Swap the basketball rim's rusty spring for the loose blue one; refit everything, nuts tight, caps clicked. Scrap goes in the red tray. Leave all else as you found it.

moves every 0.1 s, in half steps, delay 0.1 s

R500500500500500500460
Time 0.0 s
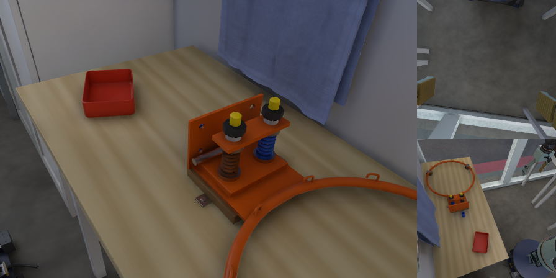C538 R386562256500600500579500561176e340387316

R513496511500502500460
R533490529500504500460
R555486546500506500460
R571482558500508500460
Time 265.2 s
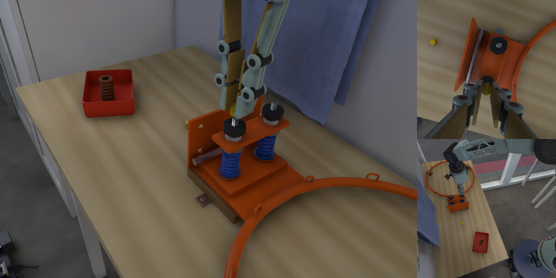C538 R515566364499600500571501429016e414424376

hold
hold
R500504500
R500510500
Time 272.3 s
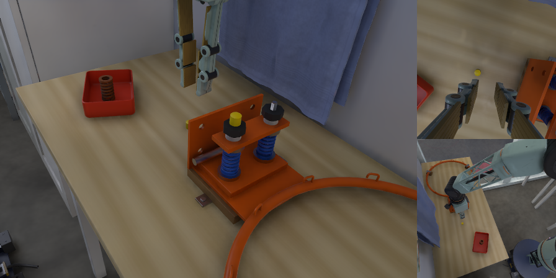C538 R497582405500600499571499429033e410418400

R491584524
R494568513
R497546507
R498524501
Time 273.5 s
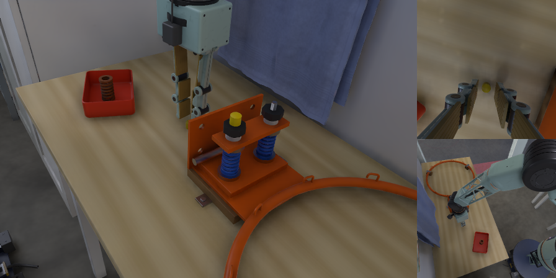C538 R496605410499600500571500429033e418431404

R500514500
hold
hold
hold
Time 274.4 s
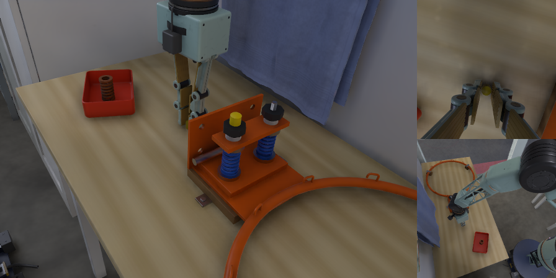C538 R496608410500600500571500429017e420433404

hold
hold
hold
R502474499
R504446495
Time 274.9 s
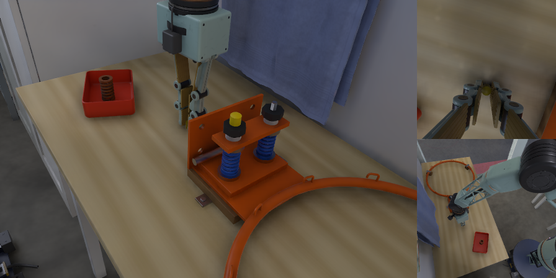C538 R496608410500600500571500429016e420433404

R513420487
R524414479
R534414468
R543420458
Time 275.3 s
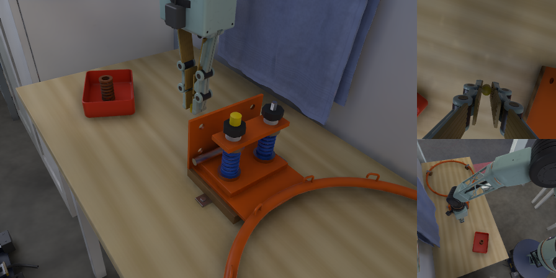C538 R498593408500600500571500429016e415425402

R550430452
R557436450
R561442445
R565450441
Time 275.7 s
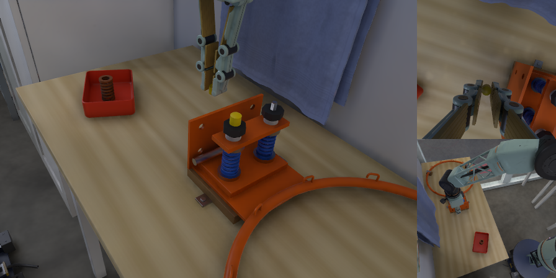C538 R509577398499600500571501430016e414423396

R568456439
R567464437
R565476441
R559488446
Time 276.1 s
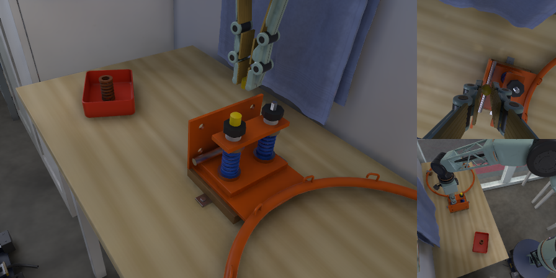C538 R523566385499600500571501430016e418429388

R542504461
R523514477
R510512489
hold
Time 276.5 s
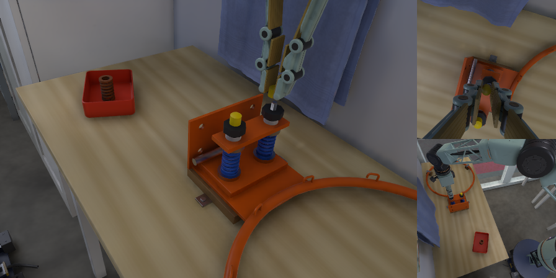C538 R532566377499600500571501429016e423438384

R500502500
hold
hold
hold
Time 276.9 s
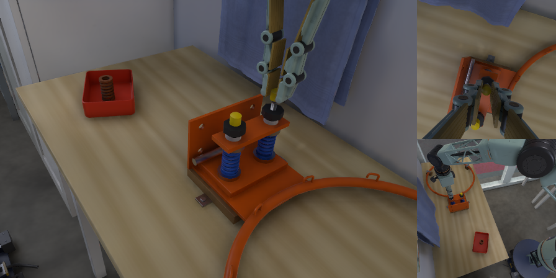C538 R532566376500600500571500429016e423438384

R500506500
R500510500
R502514499
R500512500
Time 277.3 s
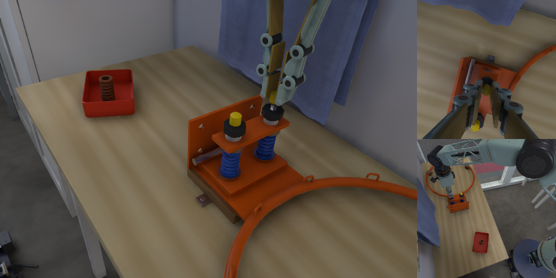C538 R532568376500600500571500429016e423438384

hold
hold
hold
R500506500
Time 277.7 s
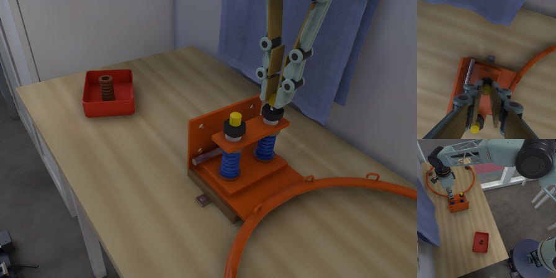C538 R532569376500600500571500429016e424439384

R500512500
hold
hold
hold
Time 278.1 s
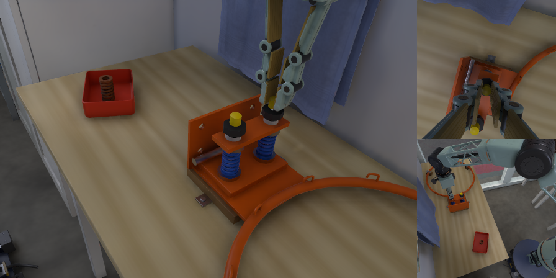C538 R532570376500600500571500429016e424440384

hold
R500502500500500500517
hold
hold
hold
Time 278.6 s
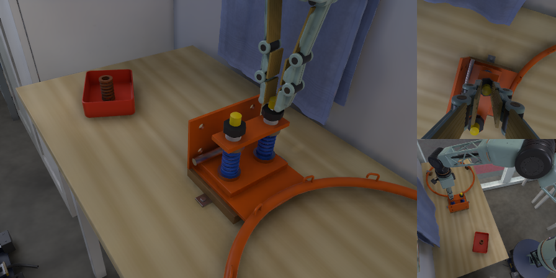C538 R532570376500600500571500429025e424440384

R500496500
R500480500
R500466500
R500472500
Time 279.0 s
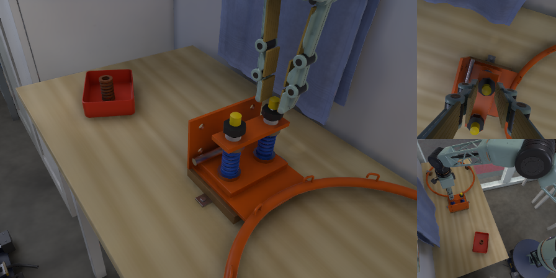C538 R532569376500600500571500429033e423439384

hold
hold
hold
R500500500500500500467
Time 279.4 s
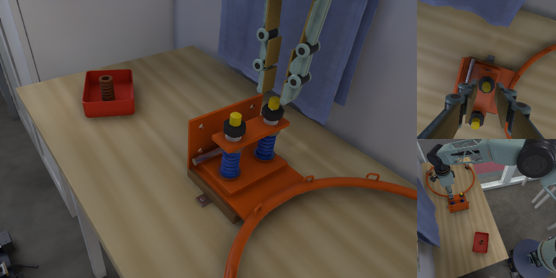C538 R532566377500600500571500429033e423437384

hold
hold
hold
hold
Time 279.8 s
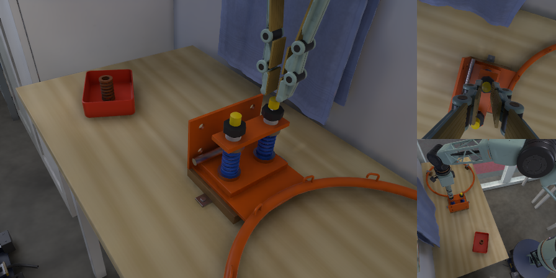C538 R532566376500600500571500429010e423437384

hold
hold
hold
R500510500
R500520500
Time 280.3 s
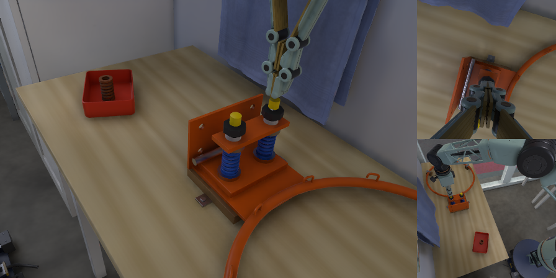C538 R532566376500600500571500429000e423438384

R500526500
R499526498
R499534498
R500544500
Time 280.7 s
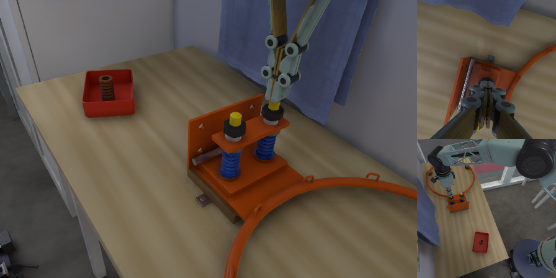C538 R532568376500600500571500429000e423439384

R500546500
hold
hold
R499528498
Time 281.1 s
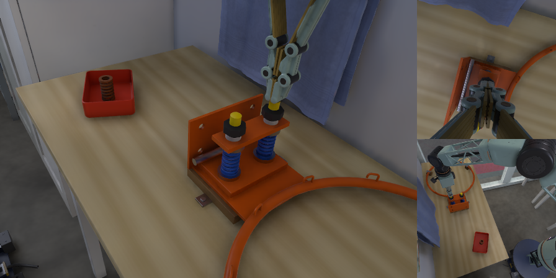C538 R532568376500600500571500429000e424439384

R499512498
R500496500
R500484500
R500482500
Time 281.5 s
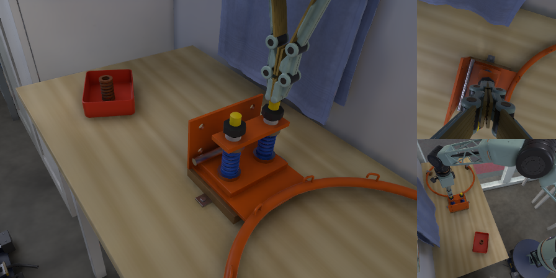C538 R532567376500600500571500429000e423439384

hold
hold
hold
R493478500500500500540
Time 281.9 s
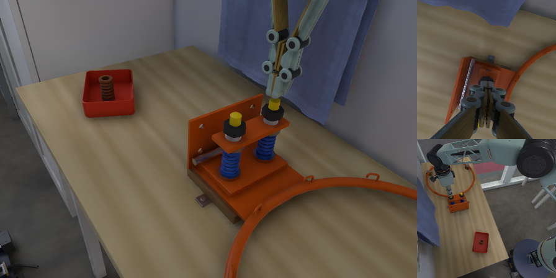C538 R532566376500600500571500429000e423438384

R485456502500500500540
R470434504500500500540
R461432505500500500540
R458440504500500500540
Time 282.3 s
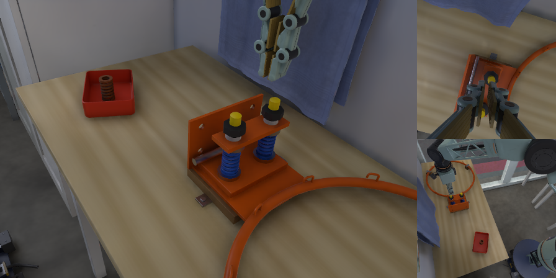C538 R528556377500600500571499429013e419431384

R462452502501500502540
R470474501
R482490501
R492498502
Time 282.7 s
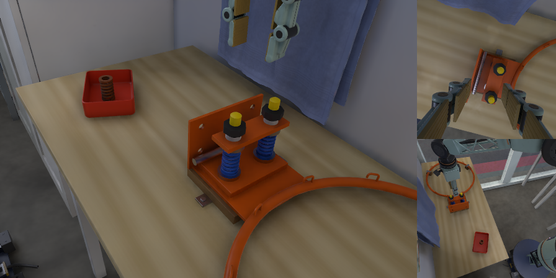C538 R520547377501600500571499429060e410419384

hold
hold
hold
hold
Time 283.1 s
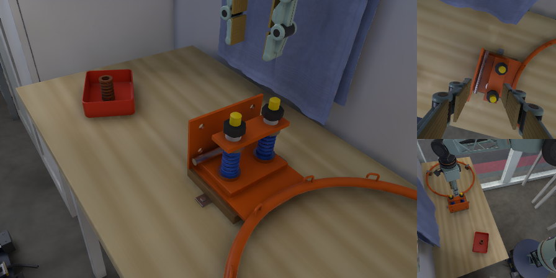C538 R520547378500600500571500429060e410419384

hold
hold
hold
hold
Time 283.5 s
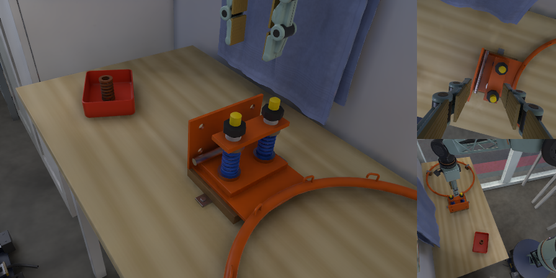C538 R520547378500600500571500429060e410419384

hold
hold
hold
hold
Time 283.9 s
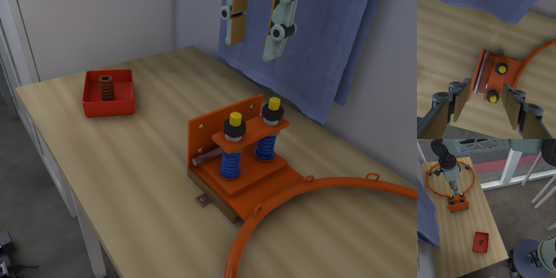C538 R520547378500600500571500429060e410419384

done
